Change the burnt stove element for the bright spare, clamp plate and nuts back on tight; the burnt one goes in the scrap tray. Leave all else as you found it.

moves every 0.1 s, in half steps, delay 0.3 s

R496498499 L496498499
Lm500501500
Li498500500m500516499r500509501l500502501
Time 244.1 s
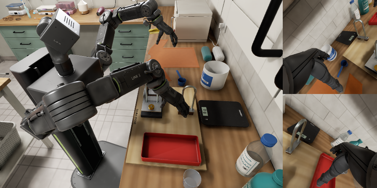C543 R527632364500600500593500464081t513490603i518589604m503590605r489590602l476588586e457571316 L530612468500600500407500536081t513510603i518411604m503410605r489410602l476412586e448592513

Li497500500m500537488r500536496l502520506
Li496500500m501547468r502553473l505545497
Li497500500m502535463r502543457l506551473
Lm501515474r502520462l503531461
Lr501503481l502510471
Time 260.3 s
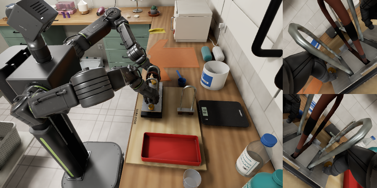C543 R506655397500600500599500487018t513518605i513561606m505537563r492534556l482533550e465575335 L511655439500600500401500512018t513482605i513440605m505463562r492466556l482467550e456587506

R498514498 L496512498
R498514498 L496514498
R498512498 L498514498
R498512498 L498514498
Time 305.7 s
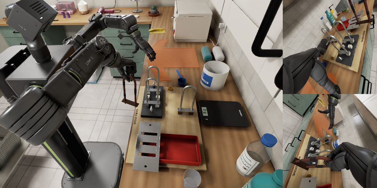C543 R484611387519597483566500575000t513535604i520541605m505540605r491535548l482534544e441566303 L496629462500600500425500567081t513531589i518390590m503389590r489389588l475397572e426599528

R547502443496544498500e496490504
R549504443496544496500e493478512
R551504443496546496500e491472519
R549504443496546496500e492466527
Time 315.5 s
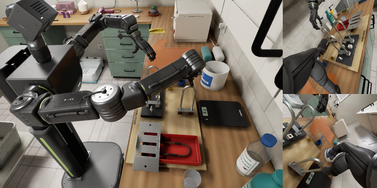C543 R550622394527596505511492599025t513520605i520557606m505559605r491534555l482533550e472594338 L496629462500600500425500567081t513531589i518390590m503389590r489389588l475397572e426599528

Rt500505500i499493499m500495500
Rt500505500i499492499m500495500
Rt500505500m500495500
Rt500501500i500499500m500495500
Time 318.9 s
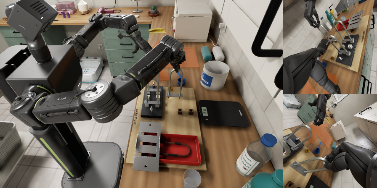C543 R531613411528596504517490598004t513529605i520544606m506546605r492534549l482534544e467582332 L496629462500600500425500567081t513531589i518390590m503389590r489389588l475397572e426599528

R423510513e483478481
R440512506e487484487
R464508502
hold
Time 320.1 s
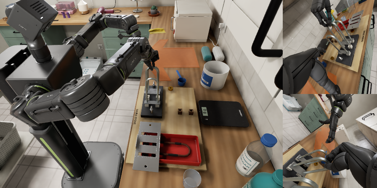C543 R508616418528596505518490598003t513529605i520544606m506546605r492535548l482535544e462574326 L496629462500600500425500567081t513531589i518390590m503389590r489389588l475397572e426599528

R498512496
R498512498
R496512498
R496512498
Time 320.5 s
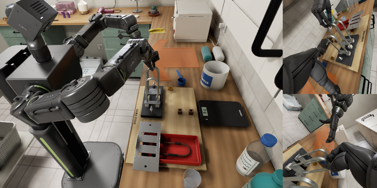C543 R509617418530595506516489598003t513529605i520544606m506546605r492535548l482535544e462575325 L496629462500600500425500567081t513531589i518390590m503389590r489389588l475397572e426599528

R496512498
R498512498
R498512498
R498512498
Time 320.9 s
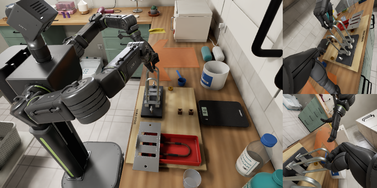C543 R508620418530595506516488598003t513529605i520544606m506546605r492535548l482535544e462576325 L496629462500600500425500567081t513531589i518390590m503389590r489389588l475397572e426599528

R496512498
R496508498
hold
hold
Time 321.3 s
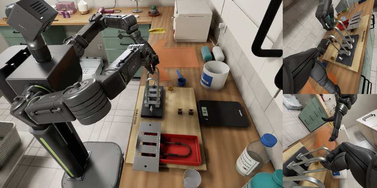C543 R509622418530595506516488598003t513529605i520544606m506546605r492535548l482535544e463577325 L496629462500600500425500567081t513531589i518390590m503389590r489389588l475397572e426599528

Rt501508498
R498500498t501504499i500498499m499498499
Rt500499500i500501500m500501500
hold
Rt500499500i500502500m501502500
Rt500498500i500503500m500503500
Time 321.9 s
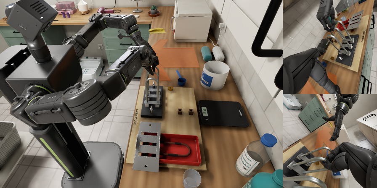C543 R509623418530595506516488598003t513529605i520543606m505546605r492535548l482535544e463577325 L496629462500600500425500567081t513531589i518390590m503389590r489389588l475397572e426599528

Rt500497500i500504500m500504500
Rt500492500i500512500m500509500r500500502l500499502
Ri500511500m500508500r500499503
Rt500496500l501498503
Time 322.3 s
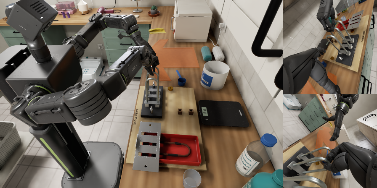C543 R509623418530595506516488598010t513526605i520547606m506550605r492535548l482535544e463577325 L496629462500600500425500567081t513531589i518390590m503389590r489389588l475397572e426599528

Rr500498503l501499503
Rr500498503l501499503
Rr500500502
Rr500500502
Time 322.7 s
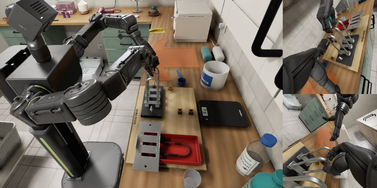C543 R509623418530595506516488598025t513520605i520558606m506557605r492534551l482533547e463577325 L496629462500600500425500567081t513531589i518390590m503389590r489389588l475397572e426599528

Rl500500501
Rr500500501
Rr500501501
R498486496
R498466496
R496448498e492484502
R496442498e492480504
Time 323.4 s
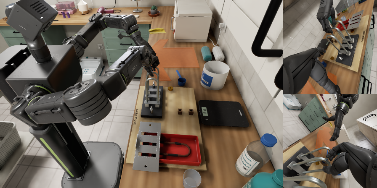C543 R509623418530595506516488598025t513520605i520558606m506558605r492533555l482533550e463577325 L496629462500600500425500567081t513531589i518390590m503389590r489389588l475397572e426599528

R496452498e494484504
R498472498e498494502
Re500500502
hold
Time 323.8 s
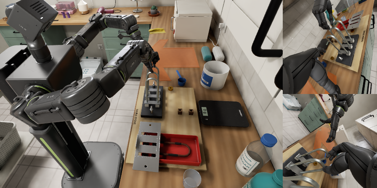C543 R508615418530595506516488598025t513520605i520558606m506558605r492534555l482533550e461574325 L496629462500600500425500567081t513531589i518390590m503389590r489389588l475397572e426599528

hold
hold
Rt500498500i500504500m499501500
Rt500485501i500518499m500511500r499501505l500500502
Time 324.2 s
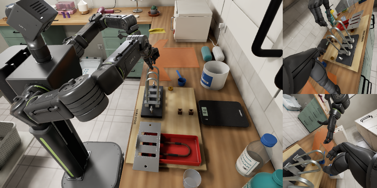C543 R509613418530595506516488598025t513520605i520558606m506558605r492534555l482533550e461574325 L496629462500600500425500567081t513531589i518390590m503389590r489389588l475397572e426599528

Rt498467496i499532495m499527498r498510527l500501516
Rt500457488i498543487m499541492r496540541l497520535
Rt500463483m498541485r497565529l493556530
Rt501479487i499520488r499565506l491570502
Rr502535494l493551485
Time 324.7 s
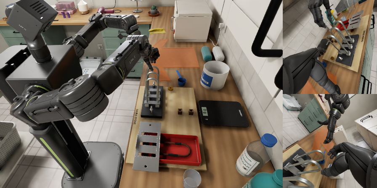C543 R509613418530595506516488598069t512498605i519582603m505576605r491537573l483532560e461574325 L496629462500600500425500567081t513531589i518390590m503389590r489389588l475397572e426599528

Rt500498497r501517492l500519487
Rl501506494
R495498484500504502500r500505497l501503496
R494498464500512504500
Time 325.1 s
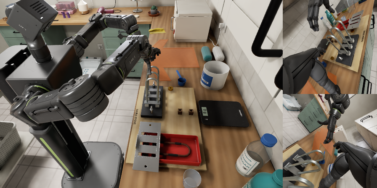C543 R509613418530595506516488598081t513469590i518609590m504610591r490605592l473602574e461574325 L496629462500600500425500567081t513531589i518390590m503389590r489389588l475397572e426599528

R490498434500522506500 L497488486500498500500
R489496409500532508500e458480438 L496474468500492500500
R486496391501540510500e446478429 L497454442500486500500
R485496385501542510500e442482429 L497436422500482500500
